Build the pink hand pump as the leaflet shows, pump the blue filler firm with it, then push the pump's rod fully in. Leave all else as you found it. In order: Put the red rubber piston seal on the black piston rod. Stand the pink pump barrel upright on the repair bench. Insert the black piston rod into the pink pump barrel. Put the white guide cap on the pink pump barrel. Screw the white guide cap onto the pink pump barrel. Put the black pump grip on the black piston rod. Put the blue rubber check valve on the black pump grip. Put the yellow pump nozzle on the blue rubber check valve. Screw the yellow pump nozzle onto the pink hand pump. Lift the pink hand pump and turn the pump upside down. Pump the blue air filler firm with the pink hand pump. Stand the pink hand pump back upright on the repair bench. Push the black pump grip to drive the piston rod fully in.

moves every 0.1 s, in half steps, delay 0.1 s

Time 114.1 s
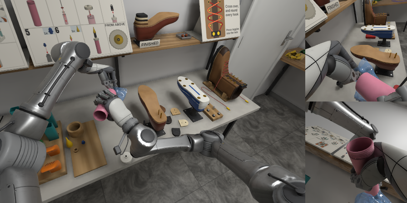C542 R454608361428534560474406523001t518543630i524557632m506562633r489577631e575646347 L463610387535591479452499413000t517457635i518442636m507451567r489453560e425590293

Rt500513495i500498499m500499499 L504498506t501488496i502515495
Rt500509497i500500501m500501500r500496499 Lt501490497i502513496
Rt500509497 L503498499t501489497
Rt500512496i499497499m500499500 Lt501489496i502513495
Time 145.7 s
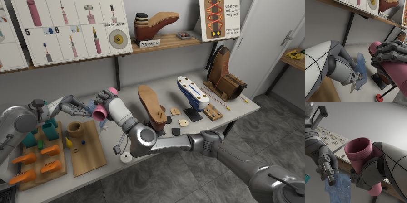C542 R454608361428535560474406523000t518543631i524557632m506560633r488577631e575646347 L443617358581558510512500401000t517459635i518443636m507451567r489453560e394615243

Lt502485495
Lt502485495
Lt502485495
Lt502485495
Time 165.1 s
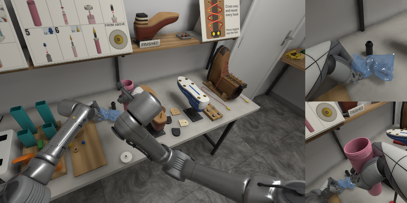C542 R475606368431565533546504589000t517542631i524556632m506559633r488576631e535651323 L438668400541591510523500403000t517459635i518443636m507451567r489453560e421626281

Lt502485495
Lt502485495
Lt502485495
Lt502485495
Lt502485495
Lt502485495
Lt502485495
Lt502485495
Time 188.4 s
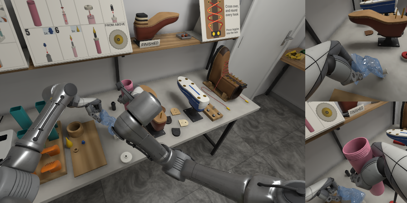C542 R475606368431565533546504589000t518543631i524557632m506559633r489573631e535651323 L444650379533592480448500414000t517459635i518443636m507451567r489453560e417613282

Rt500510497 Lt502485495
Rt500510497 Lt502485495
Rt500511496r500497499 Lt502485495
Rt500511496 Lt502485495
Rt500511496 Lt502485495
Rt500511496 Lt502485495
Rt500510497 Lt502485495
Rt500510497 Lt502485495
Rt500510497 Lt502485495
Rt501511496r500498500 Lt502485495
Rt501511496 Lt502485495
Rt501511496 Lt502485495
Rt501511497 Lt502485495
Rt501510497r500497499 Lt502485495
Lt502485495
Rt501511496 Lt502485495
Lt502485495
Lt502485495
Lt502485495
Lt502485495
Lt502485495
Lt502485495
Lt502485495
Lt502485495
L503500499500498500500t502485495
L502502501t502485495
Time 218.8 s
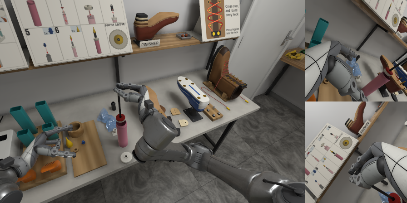C542 R475589362408503538538502592001t517539634i527555636m507558635r489547560e561656335 L431630333584534543545500411104t509510633i526388635m507388635r489457571e397632201

R503524499t501522492m498490495e517514492
R502526501t501522492e520512496
R502532501t501522491e521518492
R503540499t501522491m500491495e525524485
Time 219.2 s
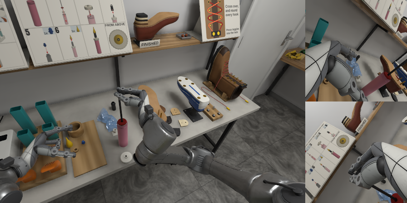C542 R475594362408503538538503592001t517539634i528555636m506557635r489547560e564658334 L431630333584534543545500411104t509510633i526388635m507388635r489457571e397632201

R504552497t501522491e532530479
R504564497t501522491e541534473
R503574499t501522491e545536470
R502578501t501522491i495489495e545534470
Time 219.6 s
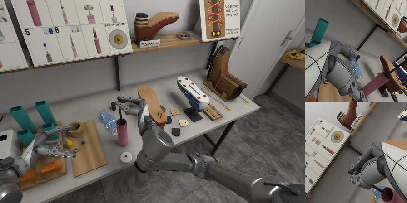C542 R475606362408503538538503592001t517539634i528555636m507557635r489547560e570664329 L431630333584534543545500411104t509510633i526388635m507388635r489457571e397632201

R503578499t501522492e543532469
R503574499t501522492e540528470
R503568499t501522492i497488495e534522474
R503558499t501522492e525524470
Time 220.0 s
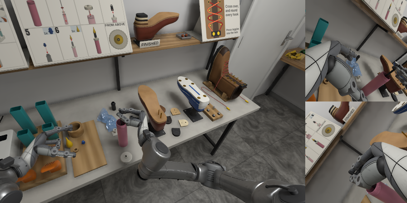C542 R475622362408503538538503592001t517540634i526556636m507557635r489547560e579671323 L431630333584534543545500411104t509510633i526388635m507388635r489457571e397632201

R503540499t501522492e512524464
R503522499t501522491e501520465
R503510499t501522491e497512479
Rt501522491
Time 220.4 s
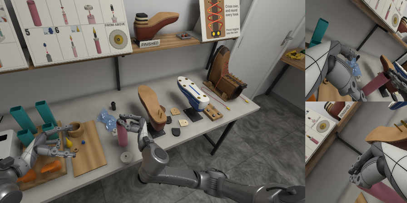C542 R475630362408503538538503592001t517540634i527555636m507557635r489547560e583676316 L431630333584534543545500411104t509510633i526388635m507388635r489457571e397632201

Rt501522492
Rt501521492
Rt501522492
Rt501511497i498494498m499495498 L505498498497498501500t501493501i500504501m500503500
Rt500501500i500501500m500499500 L512500499494496504500t502490501i500508501m500507500
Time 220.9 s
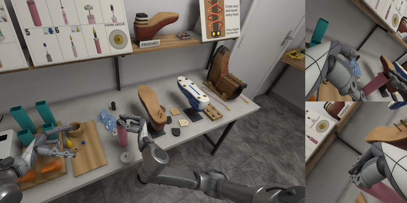C542 R475630362408503538538503592001t517539634i527555636m507557635r489547560e582677315 L431630333584534543545500411104t509510633i526388635m507388635r489457571e397632202

Rt500500499m500501500e492508483 L513500500493496506500t502488501i500510500m500510500
Rt500500499i500501500e479522455 Lt502489500i500510499m500511500
Rt500500499m500501499e470530433 Lt501496500i500509499m500511500
Rt500499500i500501500m500501500e465528424 Lt501496500i500504500m500505500
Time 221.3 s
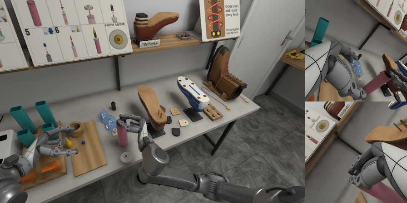C542 R475630362408503538538503592005t516537634i527557636m507559635r489547560e581679311 L432630333582538543547498412082t511497634i525399635m507398635r489457571e397632202

R505498498t499496500i500505499m500506500e471520434 L509498500496498503500t501497500i500504500m500505500
R512500497t499491500i500512500m500509500r500498505e488512459 L525504503486492511500t500494500m500501500
R523498493i500514500m500510500 L544508505475484521500t500500499i500501500
R536494488502500501500t499496500i499509500r500499506 L556508508465480528500t500499500i500501500m500501500
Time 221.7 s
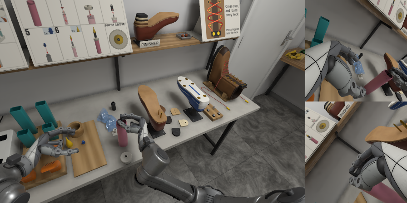C542 R475630361407503538538503593013t516533634i527562635m507564635r489546561e576683298 L434631333580542543549496413071t512492634i525405635m507405635r489457571e397633204

R546482486503496499500r500499506 L562510509461478531500t500501500
R554462488504490495500t500502500r500499505e546494530 L564512510461476532500
R559442497505484494500r500499504e555480563 L567518512462478535500m500501500
R558422509505474489500r500499502e560460599 L573522514462480535500
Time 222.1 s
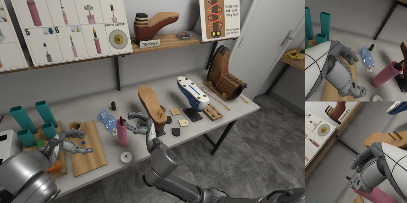C542 R484626359406504535535501594025t515529634i526571635m507570635r489544569e583684299 L445635335562568540564486425070t512492634i525406635m507406635r489457571e396633220

R557418520505468485500e576440621 L579526515461480537500
R563428530504462482500e607418625 L583532517460480539500
R574450539499460478500e646398612 L586538518462480540500e559454671
R586474547496456476500e681374589 L590548520463480538500e569430665
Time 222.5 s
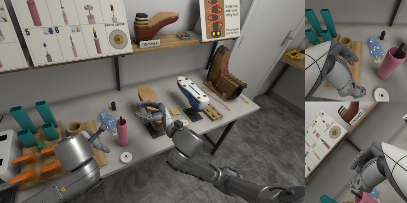C542 R495612362402512515514495599024t515531634i526571635m507571635r489543571e599673321 L459642338536589527579486440070t512492634i525406635m507406635r489457571e402629251

R592492554494454475500e702350559 L588554519463478536500e575406656
R593502561495452478500 L579558519469480534500e580396637
R586502562497454483500 L561548515477482527500e576406606
R573500556501460489500 L538534509483488517500e555442566
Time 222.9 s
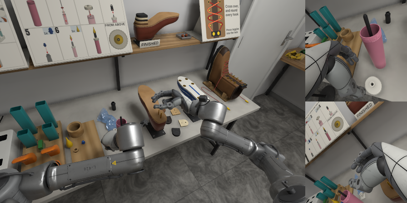C542 R512611371406529482480499598024t515531634i526571635m507571635r489543571e638643334 L475653341509599508589495455070t512492634i525406635m507406635r489457571e417612283

R559500548503468495500 L519520502489494508500e538470537
R542498537502478496500 L507508499e520484518
R530496530501488498500 L501502498499498502500e506498505
R517496515503494499500 L501498498500500500500e502502501
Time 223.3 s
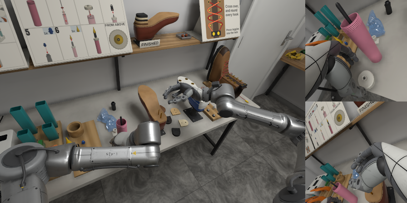C542 R526611381415534459456500590024t515531634i526571635m507571635r489543571e657604335 L480659343500600500592500461070t512492634i525406635m507406635r489457571e426603293

Le500502500
hold
hold
hold
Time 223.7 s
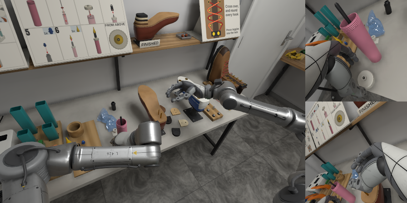C542 R528611382416534457454499589024t515531634i526571635m507571635r489543571e658604335 L481659343500600500592500461070t512492634i525406635m507406635r489457571e426603293

hold
R497498496 L497498496
R495500496e496498505 L495498496
hold
R497498496
